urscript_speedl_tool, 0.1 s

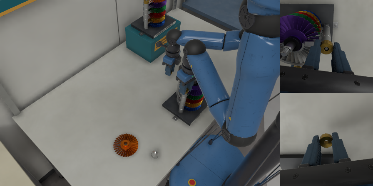R 151 934 887, 0 100 0, 55 0 83, 26. L 191 812 664, 0 100 0, -80 0 -60, 26. Base. Camera 1004, -1 78 62, 100 1 0

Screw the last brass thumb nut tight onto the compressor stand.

speedl(in_tool([0.000, 0.000, 0.000, 0.00, 0.00, 0.00]), a=5) # right
rq_move(255) # right
speedl(in_tool([0.007, 0.001, 0.001, 0.01, 0.00, 2.31]), a=5) # left
rq_move(254) # left
set_base([0.000, 0.000, 0.00])
